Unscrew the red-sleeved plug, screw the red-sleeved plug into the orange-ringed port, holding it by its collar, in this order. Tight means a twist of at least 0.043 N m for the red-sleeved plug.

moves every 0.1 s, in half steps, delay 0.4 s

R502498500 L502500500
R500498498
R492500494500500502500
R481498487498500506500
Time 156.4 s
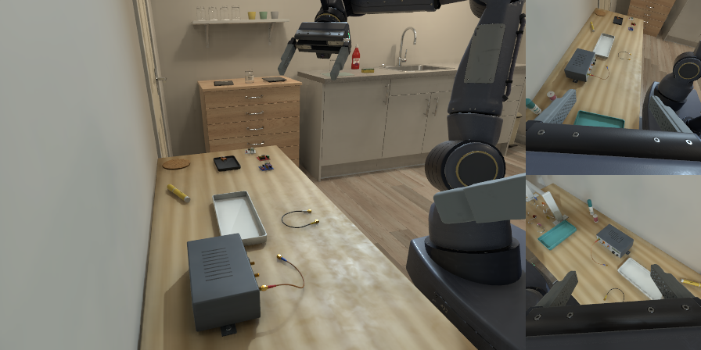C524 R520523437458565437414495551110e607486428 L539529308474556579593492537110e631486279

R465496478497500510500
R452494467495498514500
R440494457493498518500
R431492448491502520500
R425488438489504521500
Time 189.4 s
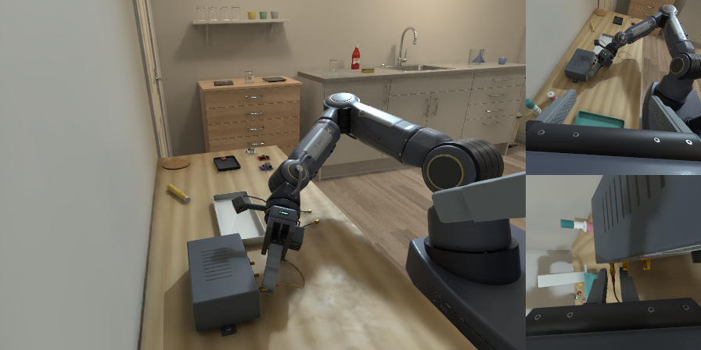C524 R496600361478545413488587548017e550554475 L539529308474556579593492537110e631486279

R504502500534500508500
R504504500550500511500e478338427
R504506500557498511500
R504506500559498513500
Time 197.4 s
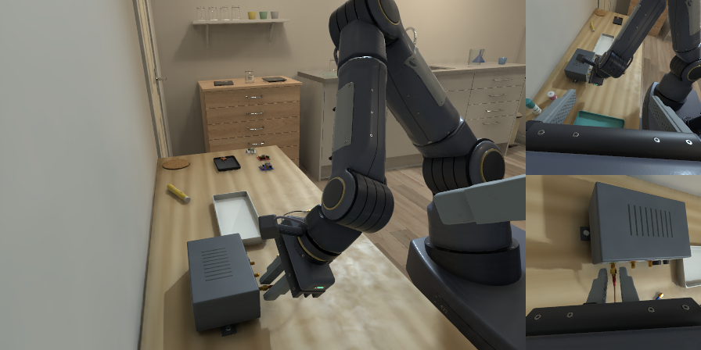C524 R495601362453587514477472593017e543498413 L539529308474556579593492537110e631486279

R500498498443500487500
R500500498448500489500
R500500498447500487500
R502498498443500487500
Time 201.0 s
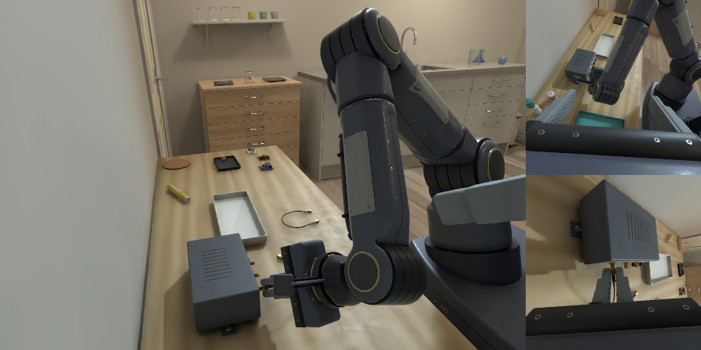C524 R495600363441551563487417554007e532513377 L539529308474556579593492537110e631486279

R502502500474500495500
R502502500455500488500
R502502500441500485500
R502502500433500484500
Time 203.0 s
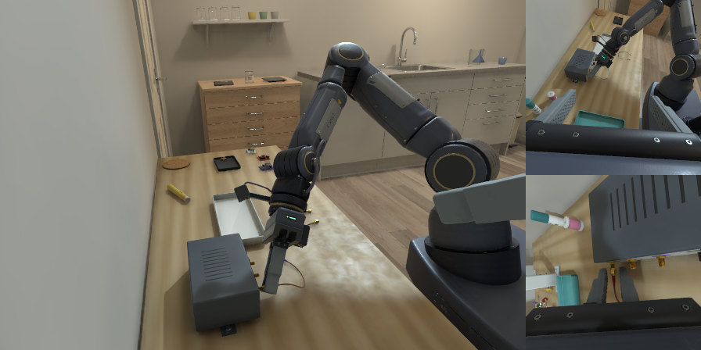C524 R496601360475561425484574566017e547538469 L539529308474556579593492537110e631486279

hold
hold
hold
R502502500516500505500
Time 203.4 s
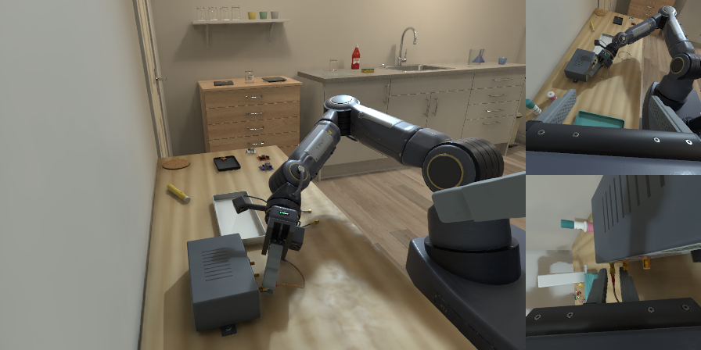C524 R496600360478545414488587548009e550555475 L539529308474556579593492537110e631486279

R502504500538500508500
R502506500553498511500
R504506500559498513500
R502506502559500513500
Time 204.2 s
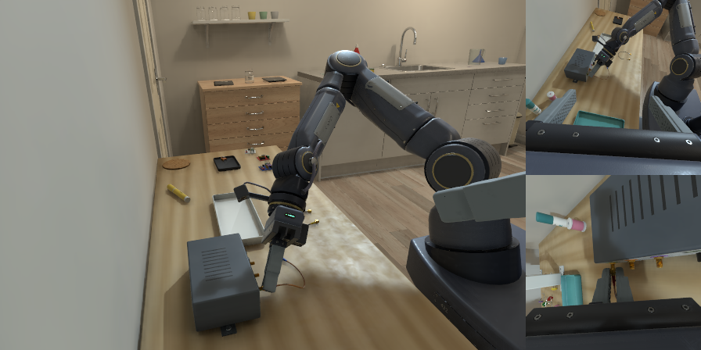C524 R496600361472572437480560578007e547512451 L540529308474556579593492537110e630486279

R502504504563500515500
R502502504569500516500
R500502506573498518500
R500500506575498518500
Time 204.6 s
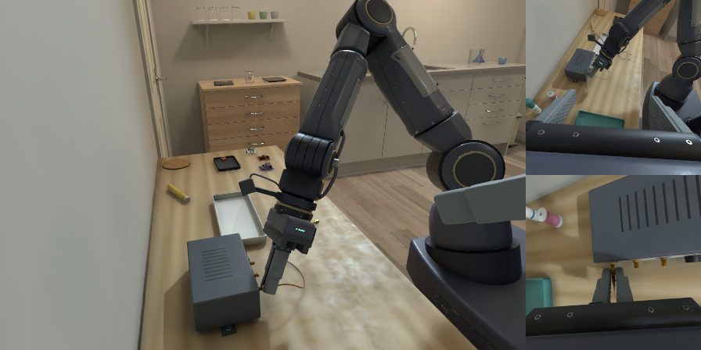C524 R496601361464588470476522595007e548498427 L539529308474556579593492537110e631486279

R500500506577500518500
R500498506573500518500
R500498504571500516500
R500498504561500513500e479552399
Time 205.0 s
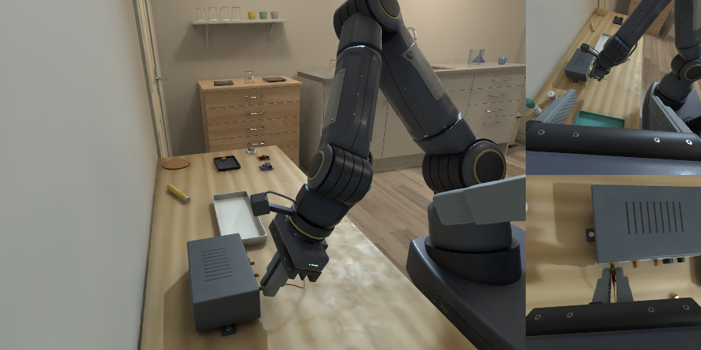C524 R495601362452586517477469592007e540499406 L539529308474556579593492537110e631486279

R500498504550498511510
R500498502526498505500
hold
hold
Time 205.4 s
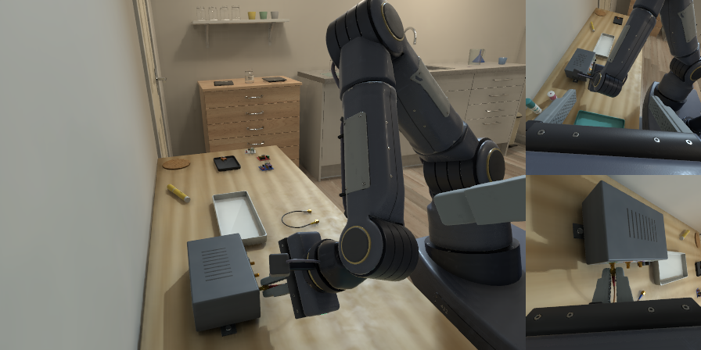C524 R495600363442558557485423562007e534509379 L539529308474556579593492537110e631486279

R502500502500500500500
hold
hold
hold
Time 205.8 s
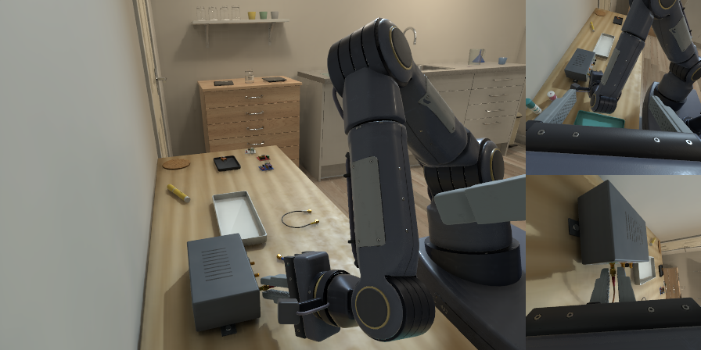C524 R495600363440545566488413549017e534513374 L539529308474556579593492537110e631486279

R502500502478500495500
R502502500456500490500
R502502500441500487500
R502502500433500484500
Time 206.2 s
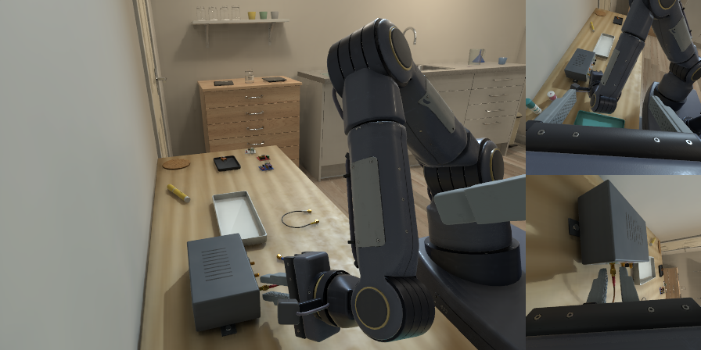C524 R495600363440545566488413548017e534513374 L539529308474556579593492537110e631486279

R502502500427500482500
R504502498423500482500
R504502496423500482500
R504500496423498480500
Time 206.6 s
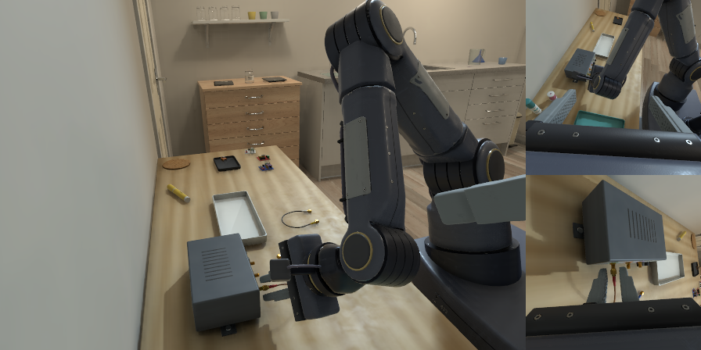C524 R495601363446572542481440578017e536504394 L539529308474556579593492537110e631486279

R504500496423498480500
R502498494425500482500
R500498496435500485500
R500498498443500487500
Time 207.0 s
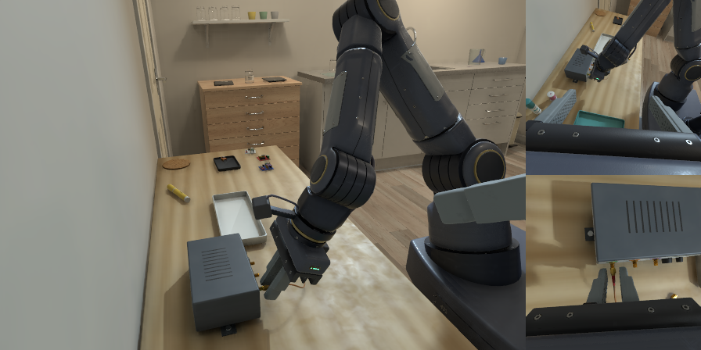C524 R496601362458591495476494597017e545497419 L539529308474556579593492537110e631486279

R502500498448500489500
R502498498447500487500
R502498496443498487500
R500496498443500487500
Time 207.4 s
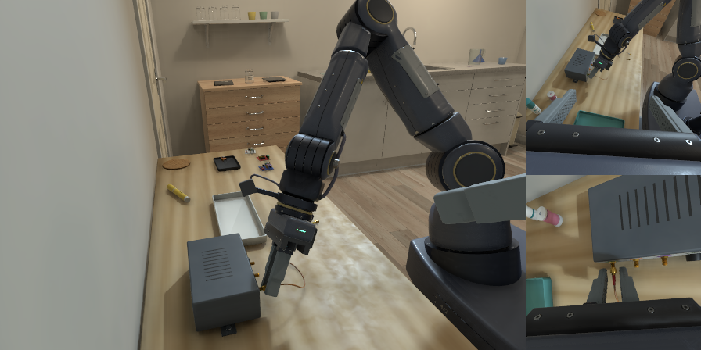C524 R496601361469582452478542588017e548503439 L539529308474556579593492537110e631486279

R500496500445500487500
R502496500458500492483
R502498500480500497500
hold
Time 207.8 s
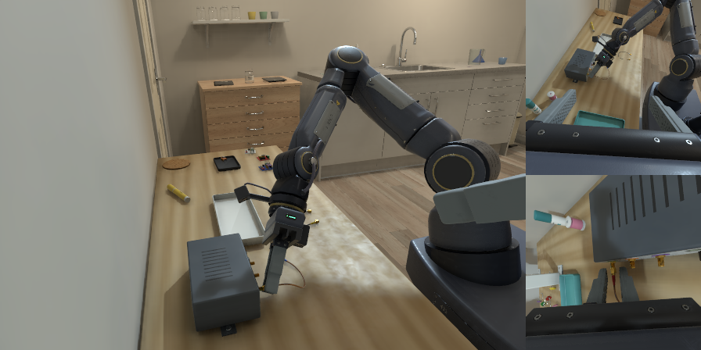C524 R496600360476560423484575564017e547534467 L539529308474556579593492537110e631486279

hold
hold
hold
R504502500512500503500
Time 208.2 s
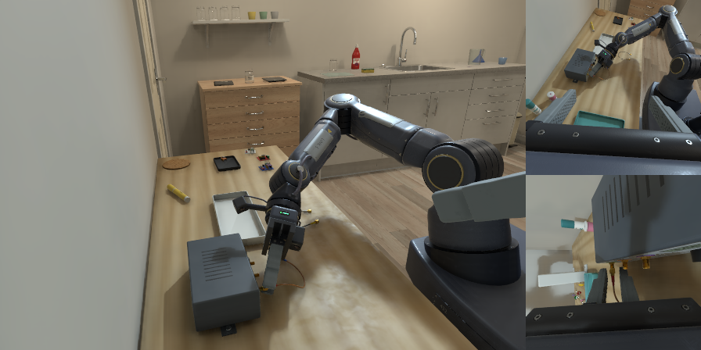C524 R496600361478545413487587548016e550554475 L539529308474556579593492537110e631486279

R504504500532500506500
R504506500552500511500
R504508500565498513500e482306379
R504506502567498514500e496326358
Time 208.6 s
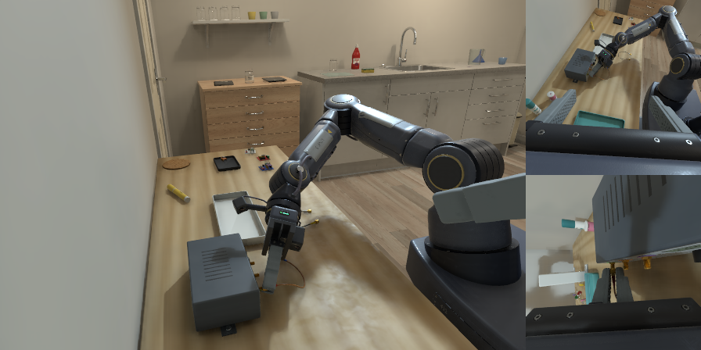C524 R496600361478547415487585550007e549551474 L539529308474556579593492537110e631486279

R504506502559500513500
R504504502555500513500
R504504504557498511500e500442396
R504504504563500513500
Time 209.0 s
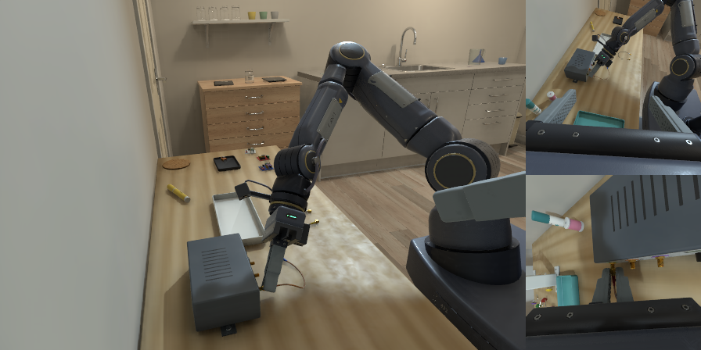C524 R496600361471575441479555581007e547513451 L540529308474556579593492537110e630486279

R502504504569500516500
R502502506575500518500
R502502506575498518500e445522397
R502500506575500518500
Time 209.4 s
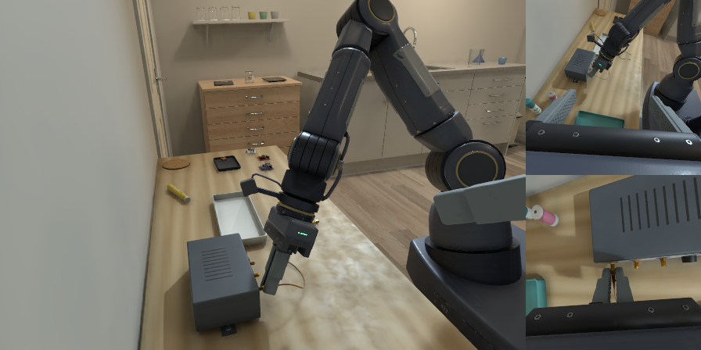C524 R496601362462590477476514596007e548498427 L539529308474556579593492537110e630486279

R502500506575500516500
R502498506573500516500
R502498506567500516500
R502498504557500513500
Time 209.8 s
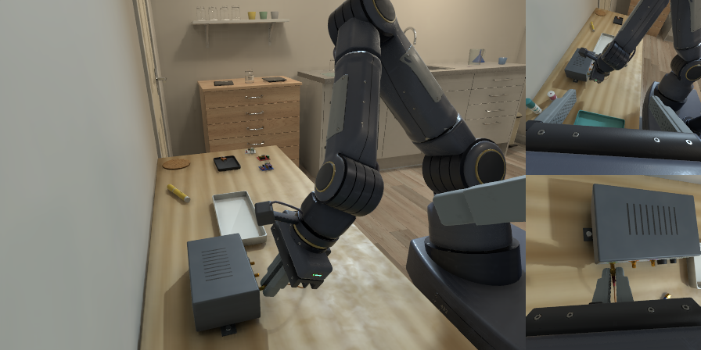C524 R496600362449582527478458588007e538501405 L539529308474556579593492537110e631486279

R502498504544500508510
R502498504522500505500
hold
hold
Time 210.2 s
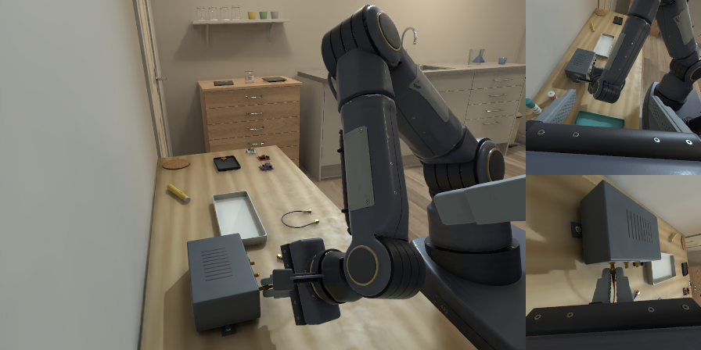C524 R495600363441553561486419557007e533511379 L539529307474556579593492537110e631486279

hold
hold
R502500502
hold
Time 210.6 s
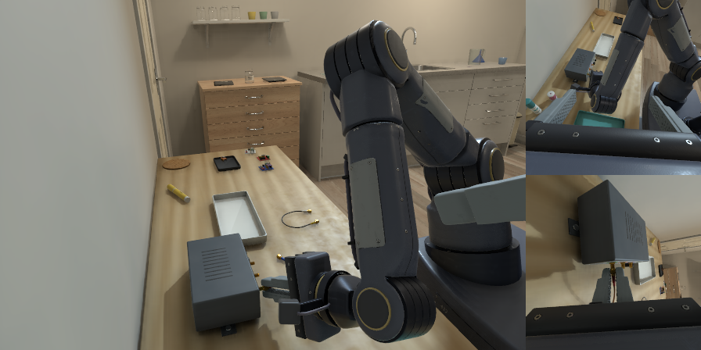C524 R495600363440545566488413549007e533513375 L539529307474556579593492537110e631486279

hold
hold
R502498502490500497500
R502500502470500492500
R502502502451500487500
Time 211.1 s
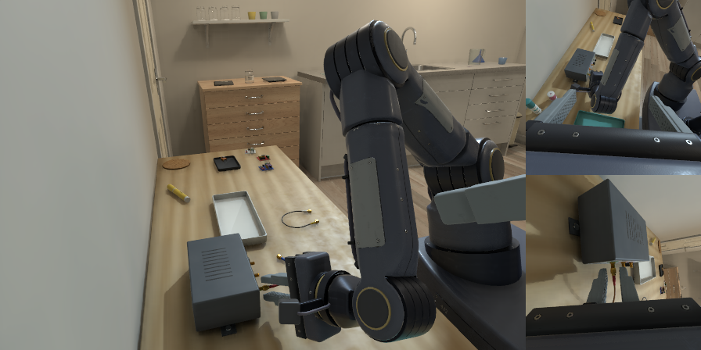C524 R496600363440545566488413549017e533513375 L540529308474556579593492537110e631486279

R502502500437500485500
R502502498431500484500
R502502496427500484500
R502500496423498482500e541472632
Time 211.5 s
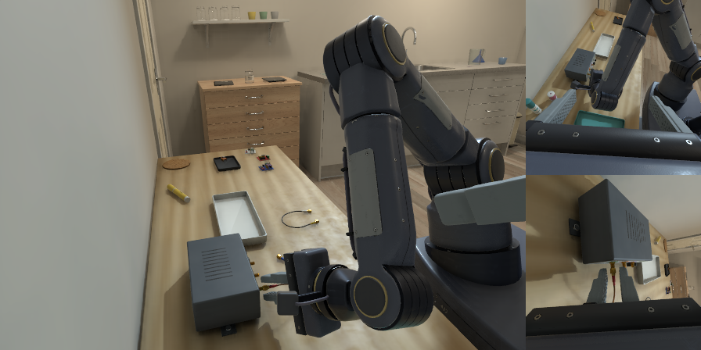C524 R496600363442556559485422560017e533508385 L539529307474556579593492537110e631486279

R502500498423498480500
R502500498425500480500
R504500496425500482500
R504500494429498484500
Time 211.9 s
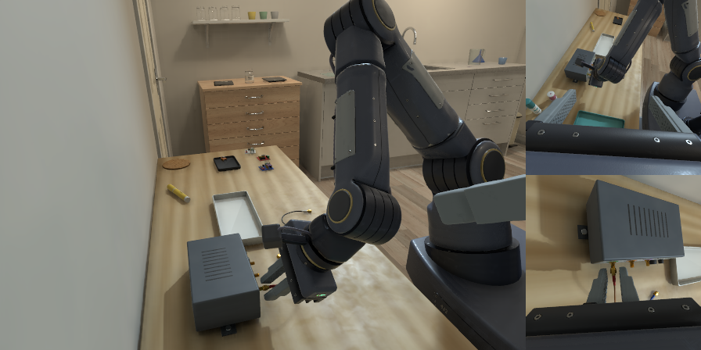C524 R496601362451584521478464591017e540500411 L539529308474556579593492537110e631486279

R502498496439500487500
R500498498445500487500
R500500496447500487500
R500498498443500487500
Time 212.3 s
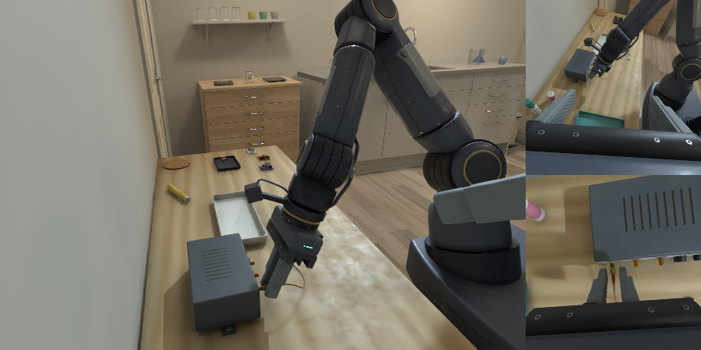C524 R496601361464589472476520595017e548500432 L539529308474556579593492537110e631486279

R502496498441500487500
R502496500441500487500
R500496498449500487483
R500498498468500492500
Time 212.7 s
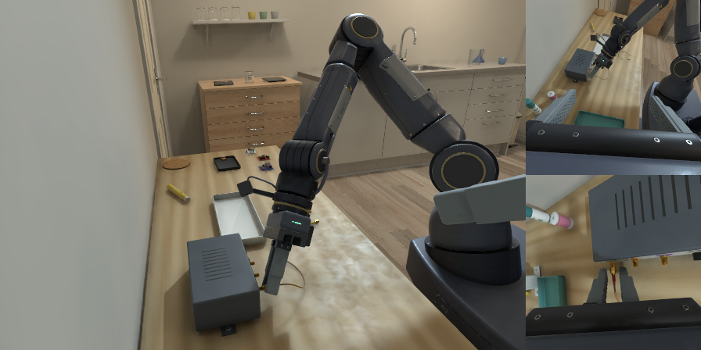C524 R496601360472574438480559579017e546519457 L539529308474556579593492537110e631486279

R502498498
hold
hold
hold
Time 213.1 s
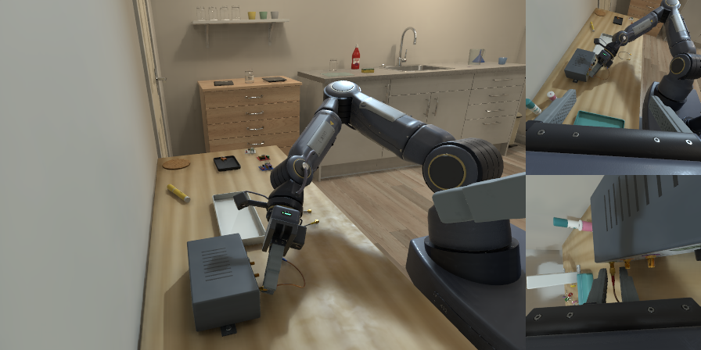C524 R496600361478547414488586550017e550554475 L539529308474556579593492537110e631486279

R504500500504500500500
R504502500522498505500
R504504500542498510500
R504506500555500511500
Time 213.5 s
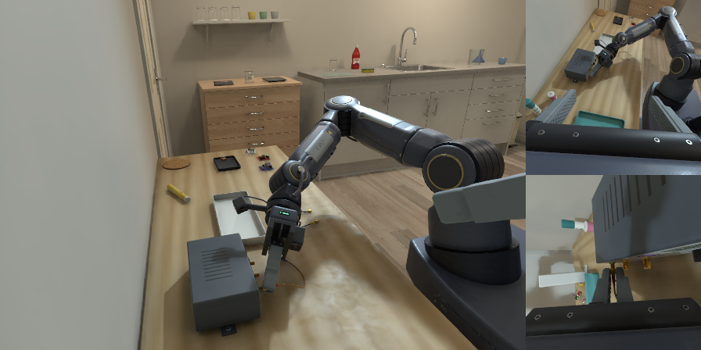C524 R496600360478545413488587548007e550555475 L539529308474556579593492537110e631486279

R504506500561500513500
R504506502559498513500
R504506502553498511500
R504504502550498511500
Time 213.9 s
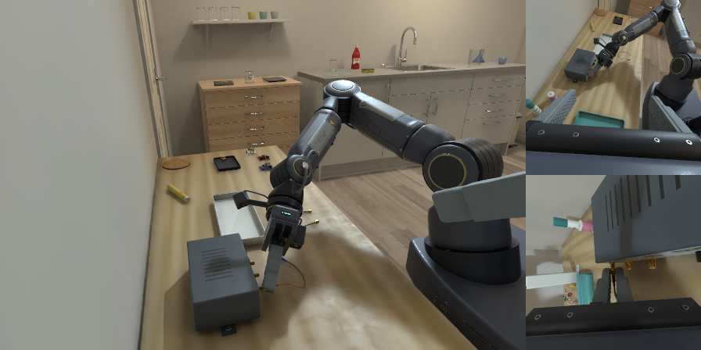C524 R496600361475560424484575564007e547529464 L539529308474556579593492537110e630486279

R504504502555500511500e503446400
R504504504561500513500
R504504504565498515500
R502502506569498516500
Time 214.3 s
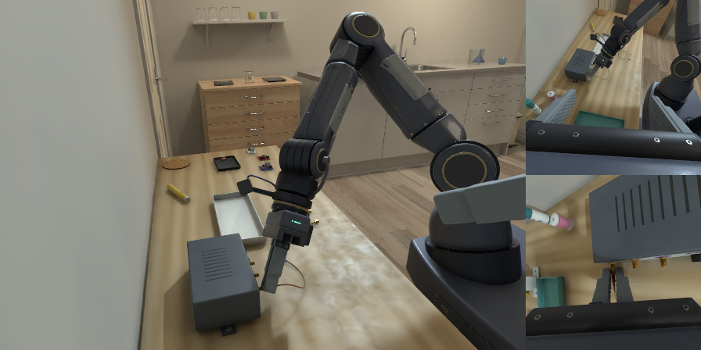C524 R496600361468583454478541589007e549501436 L540529308474556579593492537110e630486279

R502502506575500518500
R502500506577500518500
R502500506577500518500
R502500506573500516500
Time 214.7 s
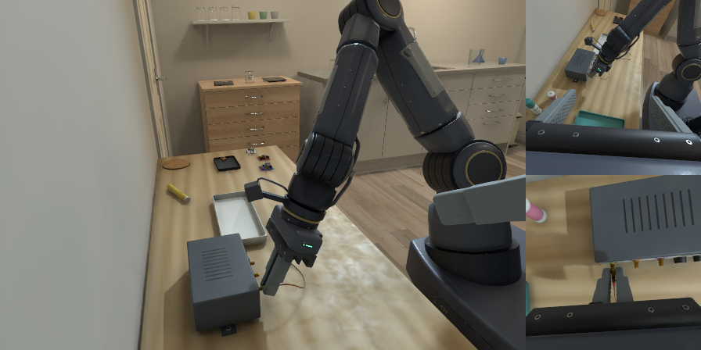C524 R496601362458590494476495597007e545497417 L539529308474556579593492537110e631486279

R502498506569500516500
R502498504559500513500
R502498504546500508510
R502498504524500505500
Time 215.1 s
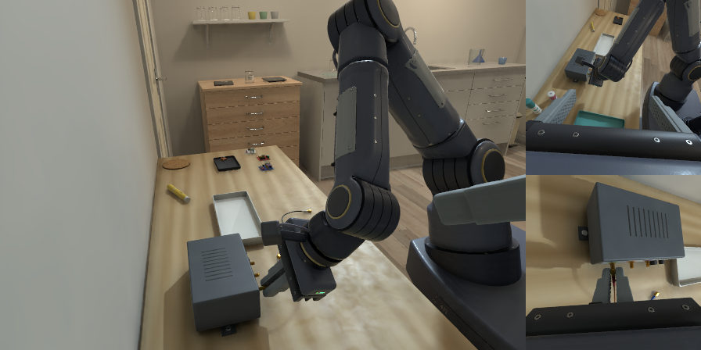C524 R495600363445573542481441578007e536504390 L539529308474556579593492537110e631486279

hold
hold
hold
hold
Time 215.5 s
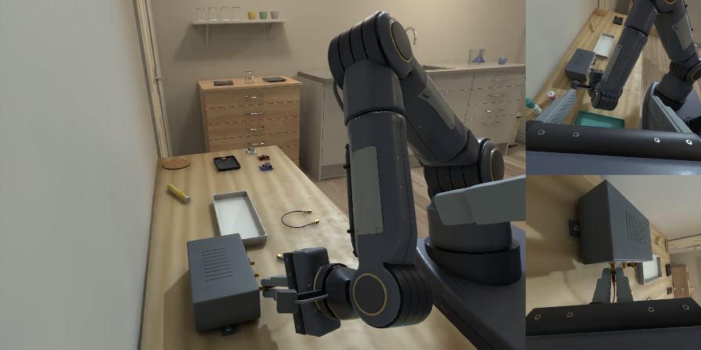C524 R495600363440546566488414549007e534512374 L539529307474556579593492537110e631486279

R502500500480500493500
R502502500459498488500
R502502500441500487500
R502502500433500484500
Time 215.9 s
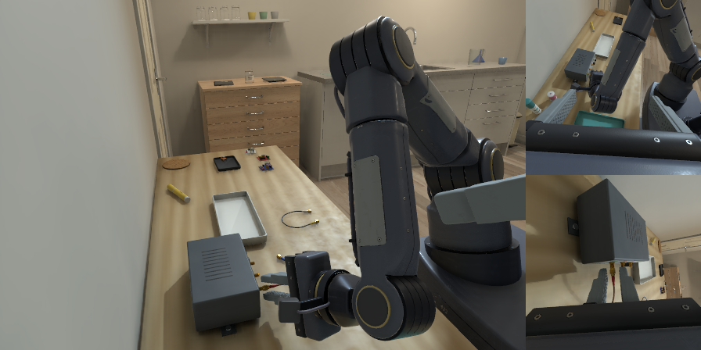C524 R495600363440545566488414549017e534512374 L539529308474556579593492537110e631486279

R502502498429500482500
R502502498425500482500
R502502496421500482500e543476628
R502500496421500480500
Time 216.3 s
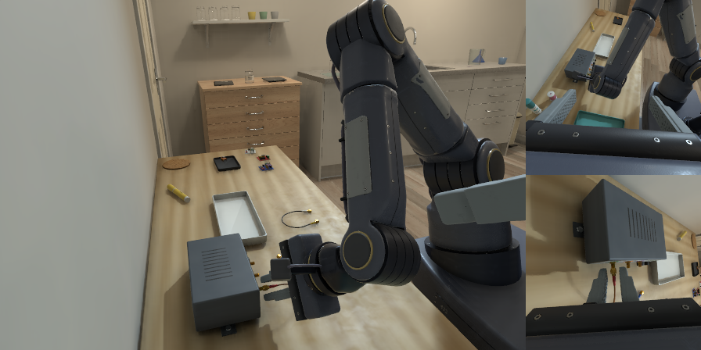C524 R496601363446573542480440578017e537503393 L539529308474556579593492537110e631486279

R504500496423500480500
R504498496423500482500
R502498496433500484500
R500498498445500487500
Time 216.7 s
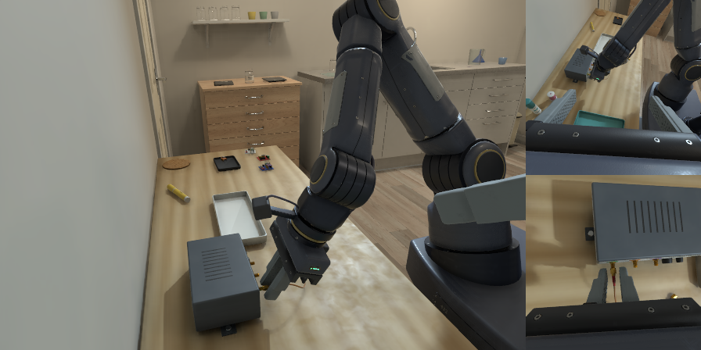C524 R496601362458591496476493597017e545498419 L539529308474556579593492537110e631486279

R500500496449500487500
R502498498445500487500
R502498498443500487500
R500496500443500487500
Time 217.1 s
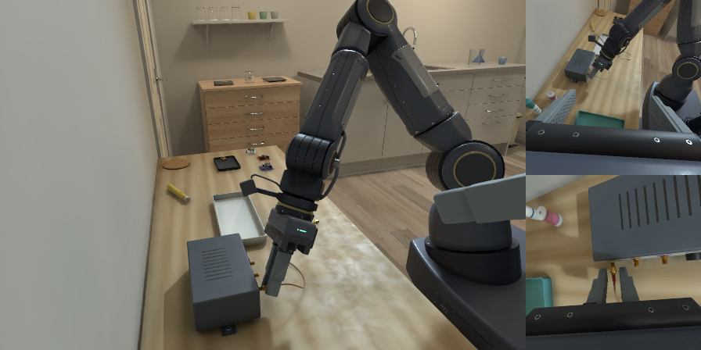C524 R496601361469583453478542588017e548503439 L539529308474556579593492537110e631486279

R502496498447500489500
R502496500458500492483
hold
R502500498494500500500
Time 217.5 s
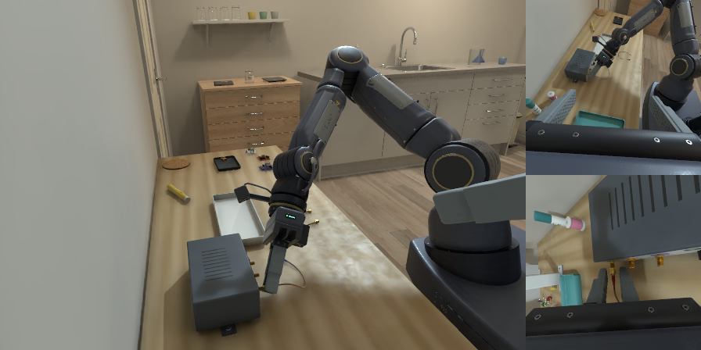C524 R496600360476560423484575564017e547534467 L539529308474556579593492537110e631486279

hold
hold
R502500500
R502500500514500501500
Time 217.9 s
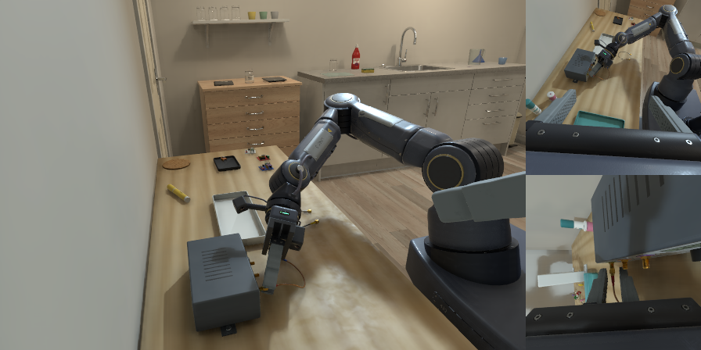C524 R496600361478545413488587548015e550554475 L539529308474556579593492537110e631486279

R502502500534500506500
R502504500548500511500e480342429
R502506502557498513500
R504506502559498513500
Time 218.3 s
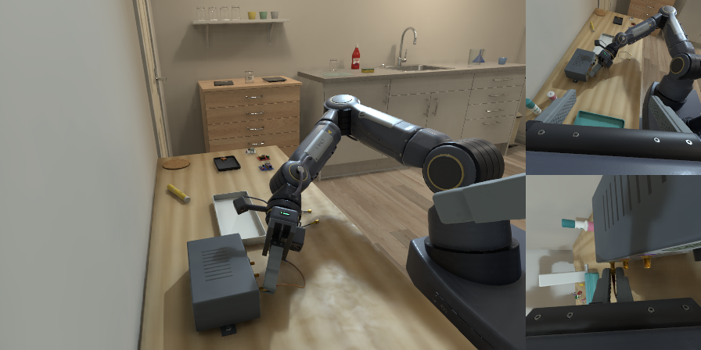C524 R496600360478548415487585551007e549550474 L539529308474556579593492537110e631486279

R504504502557500513500
R502504502552500511500
R504504504552498511500
R504504504557498513500e497462410
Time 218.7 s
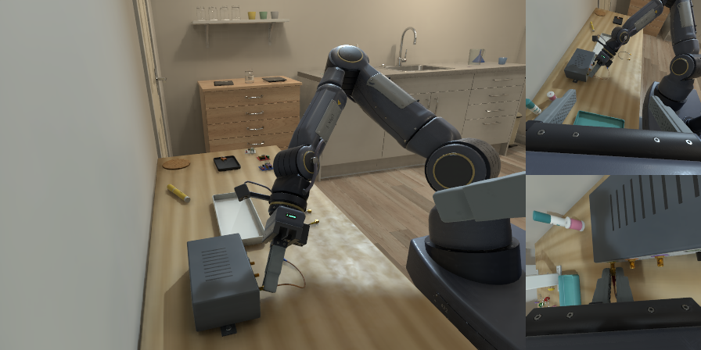C524 R496600361472574439480558579007e547514452 L540529308474556579593492537110e630486279

R504502504563498515500
R502502504569500516500
R502500506571500516500
R502500506575498518500
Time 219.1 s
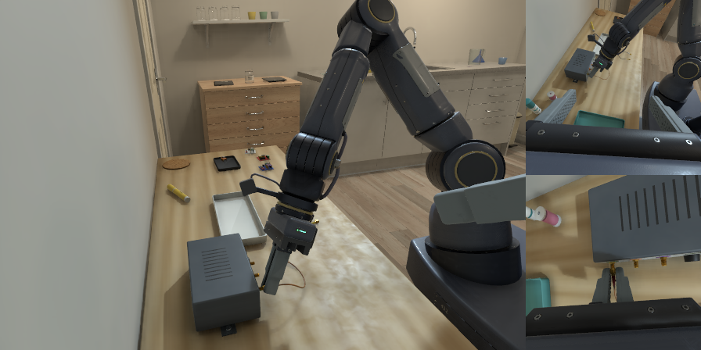C524 R496601361464589472476520595007e549498429 L539529308474556579593492537110e631486279

R502498506575498518500
R502498506573500518500
R502498506571500516500
R502496504565498515500
